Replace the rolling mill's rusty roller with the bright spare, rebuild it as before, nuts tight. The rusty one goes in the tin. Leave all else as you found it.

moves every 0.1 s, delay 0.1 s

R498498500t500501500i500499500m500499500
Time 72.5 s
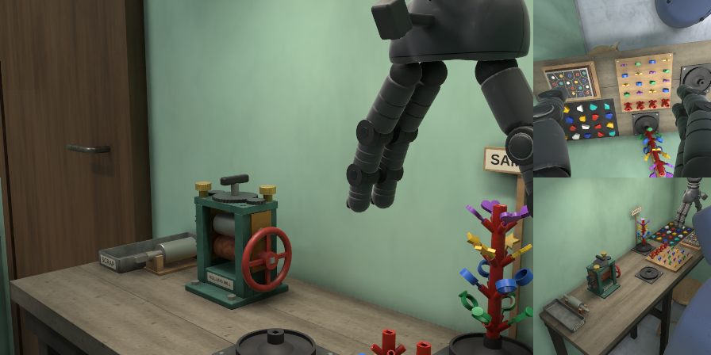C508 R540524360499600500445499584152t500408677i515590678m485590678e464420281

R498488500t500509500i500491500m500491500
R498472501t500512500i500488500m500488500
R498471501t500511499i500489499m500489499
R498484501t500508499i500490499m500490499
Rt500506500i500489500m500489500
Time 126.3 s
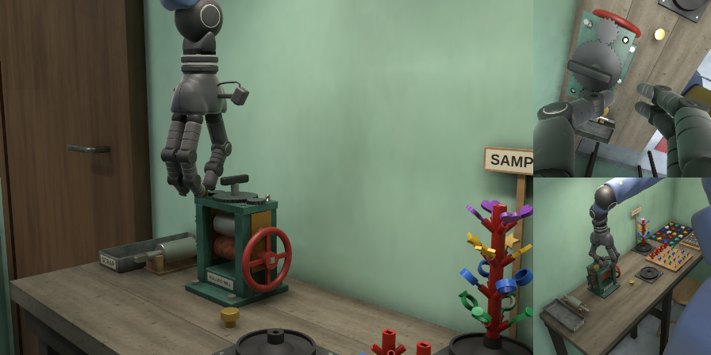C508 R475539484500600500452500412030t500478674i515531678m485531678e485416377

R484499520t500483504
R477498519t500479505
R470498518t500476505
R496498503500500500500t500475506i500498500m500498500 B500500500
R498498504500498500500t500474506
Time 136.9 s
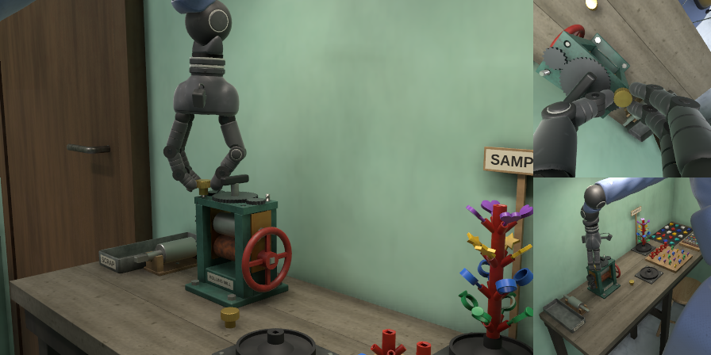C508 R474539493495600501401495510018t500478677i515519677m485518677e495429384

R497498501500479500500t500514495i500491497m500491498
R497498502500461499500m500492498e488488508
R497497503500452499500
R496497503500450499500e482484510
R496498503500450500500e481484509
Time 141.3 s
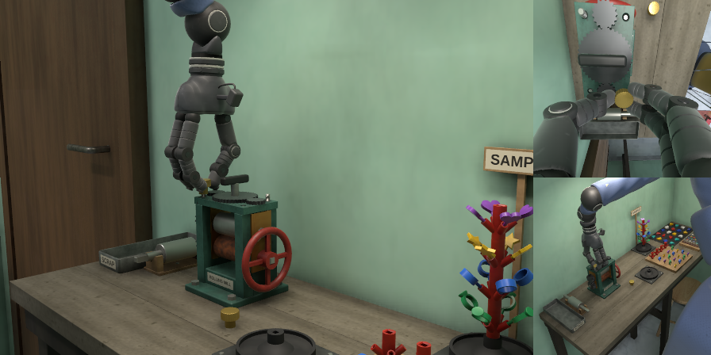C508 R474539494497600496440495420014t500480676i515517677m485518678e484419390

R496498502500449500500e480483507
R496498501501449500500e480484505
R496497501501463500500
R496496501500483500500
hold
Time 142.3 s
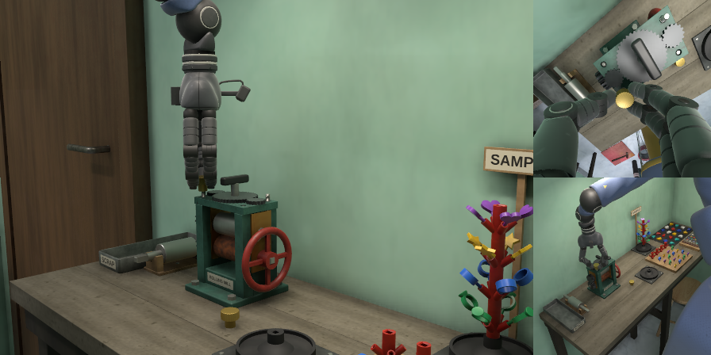C508 R473537494501600495508495400014t500481676i515518678m485518678e475411391

R480500497500490500500
R468518494500484500500
R458535492500479500500
R457543492500477500500e503509516
R462542493500480500500e503510518
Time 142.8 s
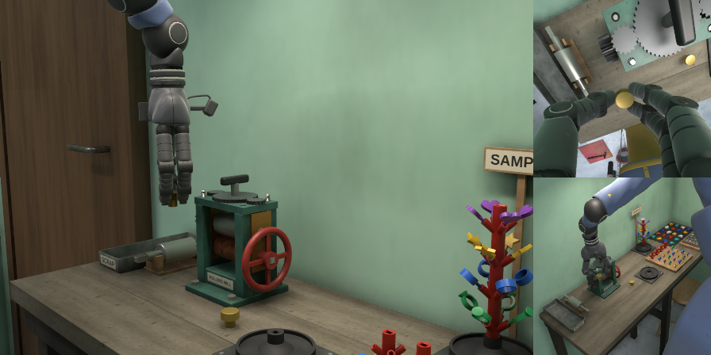C508 R458547491502600495535494406014t500481676i515518678m485518678e474411393

R474539495500487501500e508514518
R487536497500494501500e512517517
R496534499e513518516
R499531500
R498530500
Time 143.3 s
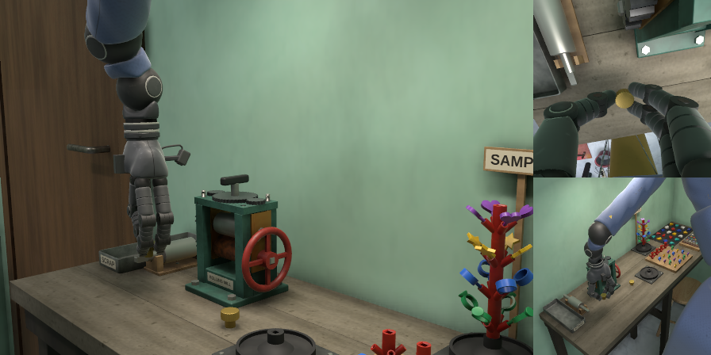C508 R450567489502600495550494414014t500481676i515518678m485518678e476418403

R498528500
R499517500
R499505500
hold
Rt500509497i500493498m500491497
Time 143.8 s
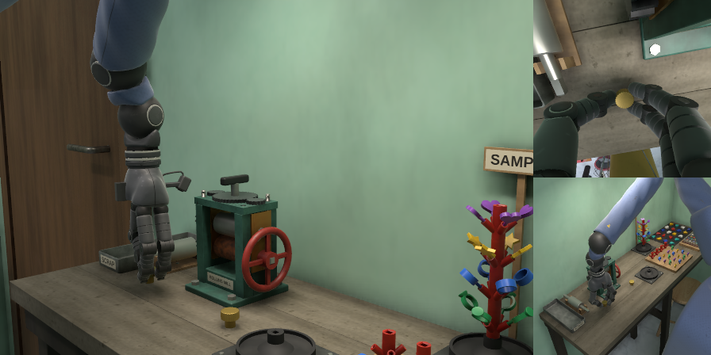C508 R450577489502600495550495414014t500481676i515518678m485518678e480425409

hold
hold
hold
R500499500
hold
hold
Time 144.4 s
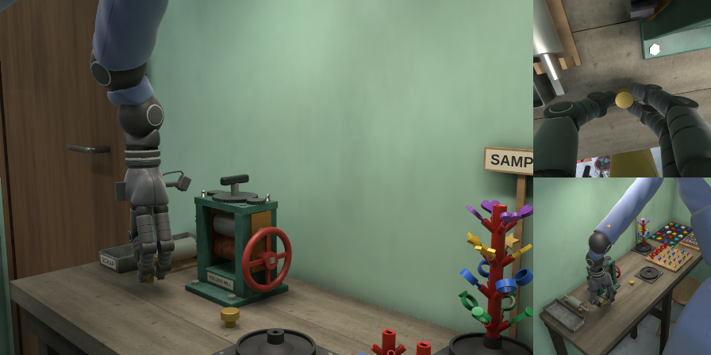C508 R450577489502600495550495414015t500480676i515518678m485518678e480425409

hold
R500504501
R501510501t500507498i500495498m500494498
R501511501t500502499i500498499m500498499
R499507500t500499500i500501500m500501500
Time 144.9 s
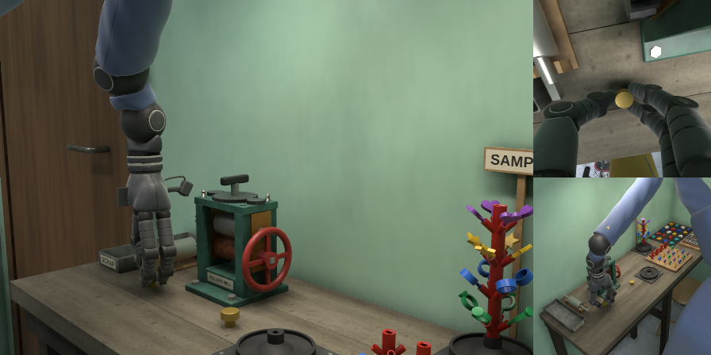C508 R451580489502600495550495414015t500480677i515518678m485518678e481426410

R498502500501500499500t500498500i500502500m500502500e499501502
R498500500t500497500i500504500m500504500
Rt500496500i500505500m500504500
Rt500495500i500506500m500506500
Rm500504500
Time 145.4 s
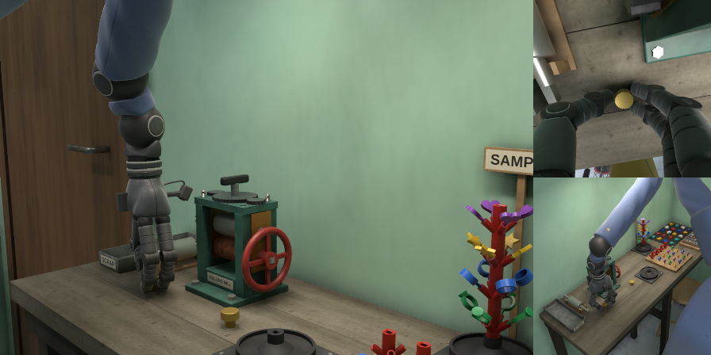C508 R451582489503600496550495414024t500476677i515523678m485523678e481427411

hold
hold
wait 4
R498485500
R498470500
R499463500
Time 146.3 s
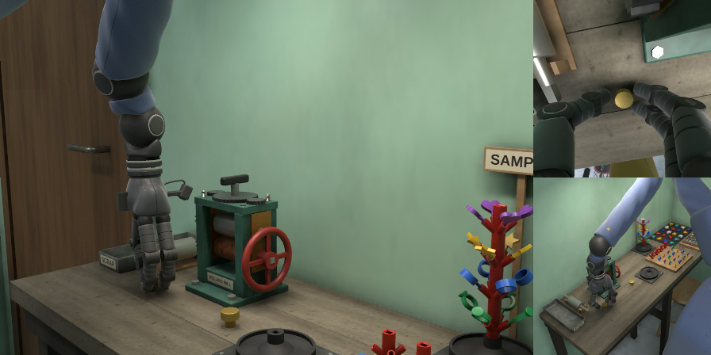C508 R451580489503600496550495414030t500473677i515526678m485526678e481426410

R499465500e490482485
R499466500e489482486
R498465501e489483486
R499465500e490485485
R500465500499503500500e491487485
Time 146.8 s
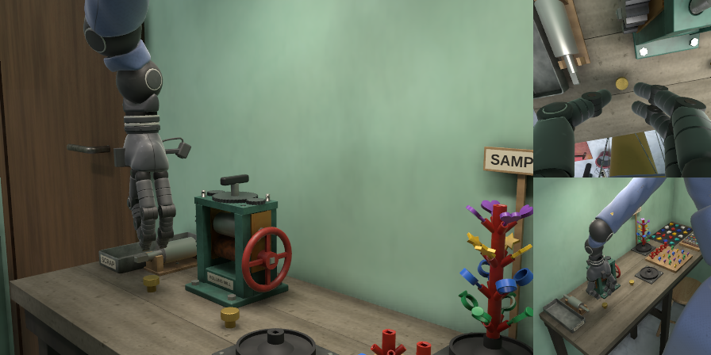C508 R450561489503600496550495414030t500473677i515526678m485526678e475415400

R506465500500516500500e496491483
R512467500501529499500t500501500e502495482
R516473499501539499500t500504499i500498500m500498500e509501484
R519481500501544499500t500501500i500499500m500499500e513506488
R519486500501544499500t500503499i500498500m500498500e514508491
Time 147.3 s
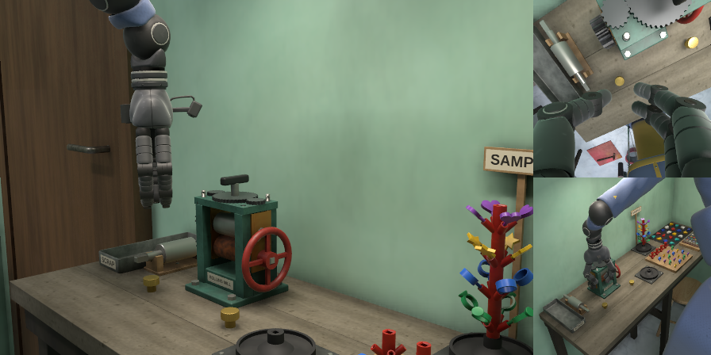C508 R455543489503600497514496401029t500474677i515526678m485526678e474411390

R518487500501544499500t500499500i500499500m500500501e514509491
R518488500501545499500e513509491
R519488500501545499500e513509492
R519487500501545499500m500500499e513509493
R518487499501545499500e512509493
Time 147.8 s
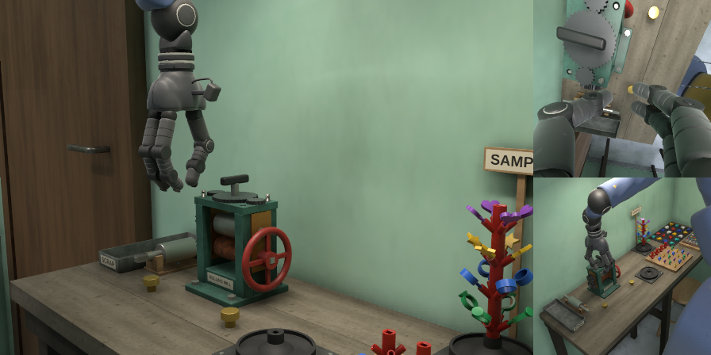C508 R466537489501600498435499424027t500474676i515524678m485525679e482415385

R518487499501545500500e512510493
R518487500501545500500e511510494
R519487500501545500500e510509495
R519487499500545500500e510509496
R518487499500545500500e509508496
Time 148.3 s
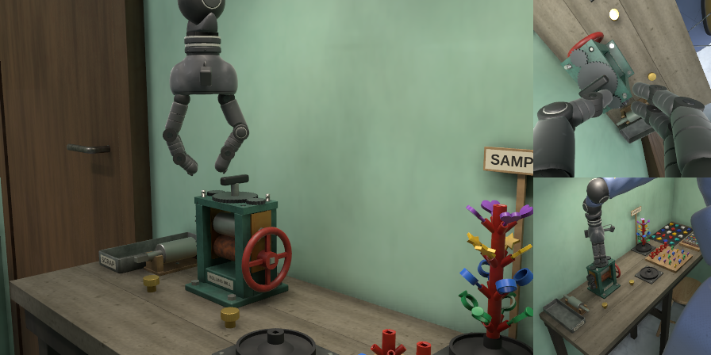C508 R478530489500600499400500507027t500474676i515524678m485525678e489420380

R517489500501544500500e499498496
R516493500501540500500e498497497
R513497500500533500500e504504499
R508501500500519500500i500501500
R502501500500506500500
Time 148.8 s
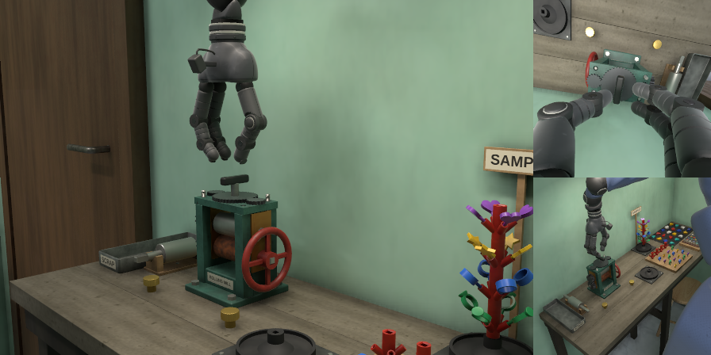C508 R487526488500600500427500568027t500474676i515524678m485525678e489421378

R498499500500501499500
hold
hold
R499512501
R500524500
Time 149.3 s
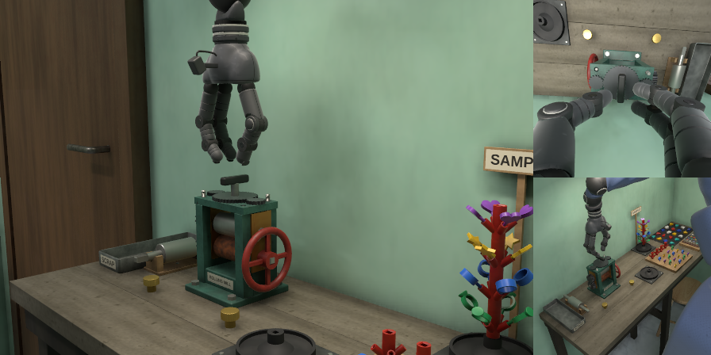C508 R487526488500600500431500572028t500474676i515525678m485525678e490421378

R500524500500500501500
R499515501
R498507500
hold
hold
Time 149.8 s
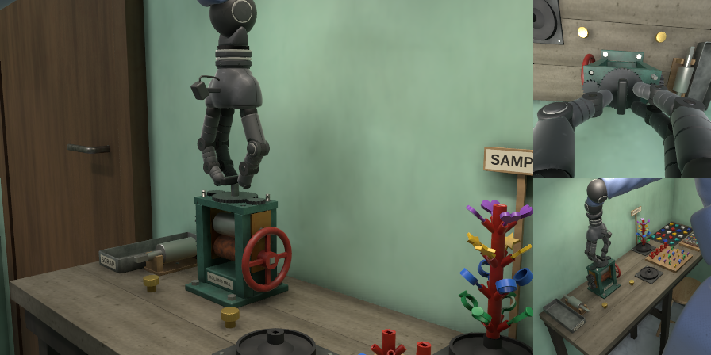C508 R488536488499600500431500572028t500474676i515525678m485525678e495427379

Rt500504500i500497500m500497500
Ri500496500m500496500
Rt500504500i500496500
Rt500504500i500496500m500496500
Rt500504500i500496500m500496500
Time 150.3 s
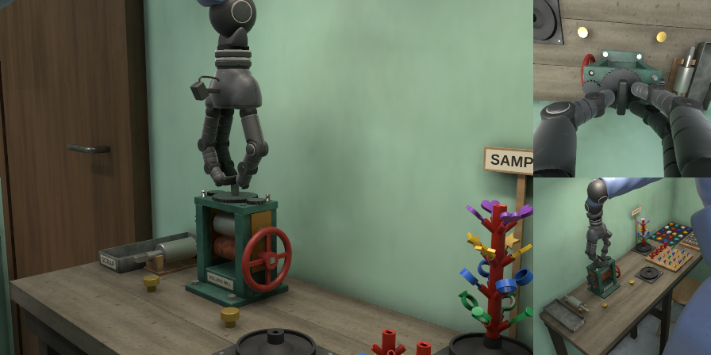C508 R488536488500600500431500572021t500478676i515522678m485522678e495427379

Rt500504500i500496500m500496500
Rt500504500i500496500m500496500
Rt500504500i500496500m500496500
Rt500499500i500496500m500496500
Rt500506498i500496499m500496499
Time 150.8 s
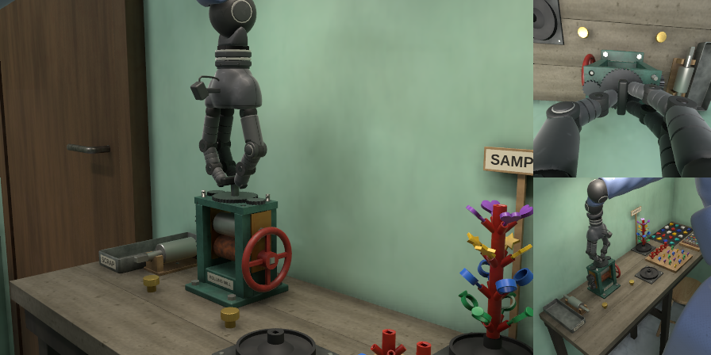C508 R488536488500600500431500572011t500482677i515516678m485516678e495427379

Rt500519491i500487494m500487494
Rt500530484i500478490m500479490
Rt500532482i500476488m500476488
hold
hold
Ri500476489
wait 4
R498498501
hold
hold
R498483501e492491499
R498469498
